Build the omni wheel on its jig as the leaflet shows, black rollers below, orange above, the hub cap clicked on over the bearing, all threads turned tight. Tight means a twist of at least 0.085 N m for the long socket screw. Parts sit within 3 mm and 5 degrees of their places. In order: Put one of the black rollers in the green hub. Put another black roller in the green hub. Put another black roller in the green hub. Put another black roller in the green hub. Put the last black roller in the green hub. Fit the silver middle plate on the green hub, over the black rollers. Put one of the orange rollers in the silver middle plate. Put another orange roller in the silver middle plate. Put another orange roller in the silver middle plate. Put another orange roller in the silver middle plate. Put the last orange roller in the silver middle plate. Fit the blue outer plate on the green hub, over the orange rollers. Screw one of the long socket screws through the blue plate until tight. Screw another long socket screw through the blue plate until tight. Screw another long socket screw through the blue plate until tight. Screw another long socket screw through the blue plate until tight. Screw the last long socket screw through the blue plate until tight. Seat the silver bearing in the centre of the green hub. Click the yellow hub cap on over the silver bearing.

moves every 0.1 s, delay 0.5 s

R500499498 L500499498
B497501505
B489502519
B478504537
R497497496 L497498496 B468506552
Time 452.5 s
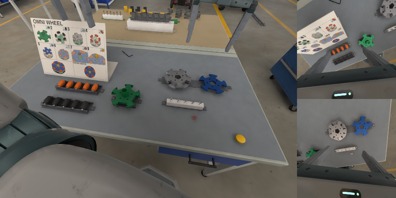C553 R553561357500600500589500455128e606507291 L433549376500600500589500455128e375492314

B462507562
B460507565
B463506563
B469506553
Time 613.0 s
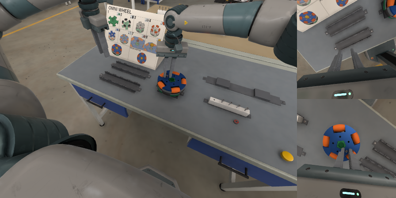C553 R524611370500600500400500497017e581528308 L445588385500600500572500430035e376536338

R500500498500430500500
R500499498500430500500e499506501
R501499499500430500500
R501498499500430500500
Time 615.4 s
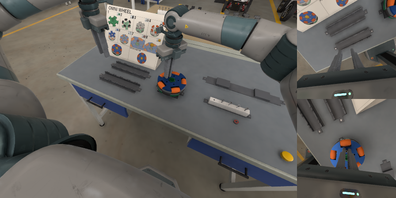C553 R524611370500600500591500542009e584540309 L445588385500600500572500430035e375536338

R501499498501573500500
R501499498501573500500
R501499498500572500500
R501499498500572500500
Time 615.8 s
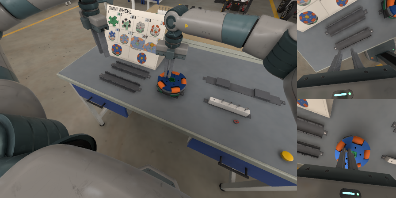C553 R524611370500600500592500461009e584538309 L445588385500600500572500430035e376536338

R501499498500572500500
R501499498500572500500e494490500
R501499498500572500500
R501499498500572500500
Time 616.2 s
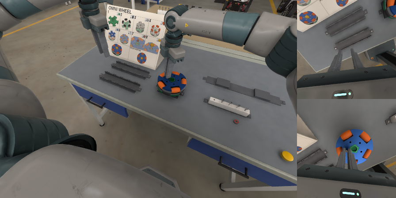C553 R524611370500600500530500405009e584536309 L445588385500600500572500430035e376536338

R501499498500572500500
R501499498500572500500
R501499498500572500500
R501499498500572500500
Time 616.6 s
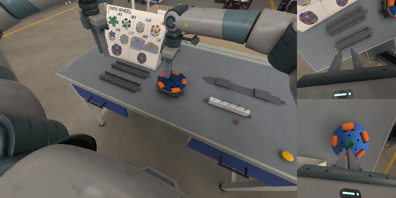C553 R524611370500600500448500414009e583533309 L445588385500600500572500430035e376536338

R501498498500573500500
R501498498500573500500e490487499
R501498498500573500500
R501498498500573500500
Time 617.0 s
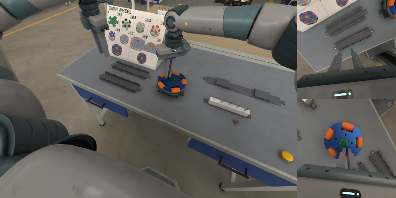C553 R524611370500600500402500483009e582529308 L445588385500600500572500430035e376536338

R501498498500574500500
R501498498500575500500
R501498498500573500500
R501498498500554500500
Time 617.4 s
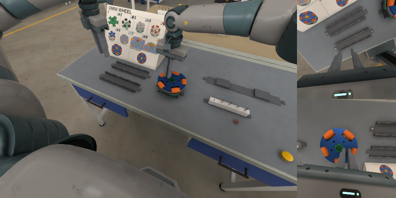C553 R524611370500600500423500563009e580525308 L445588385500600500572500430035e376536338

R501498498500527499510
R501498498500489499508
R500498498500457499500
R500499499500437500500
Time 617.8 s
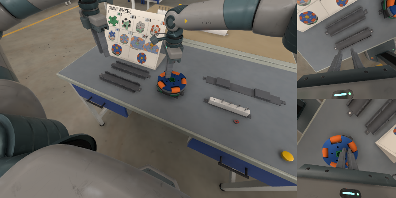C553 R524611370499600500499500600009e578520307 L445588385500600500572500430035e376536338

R500500499500430500500
R501499499500430500500
R500499499500430499500
R500499499500430499500
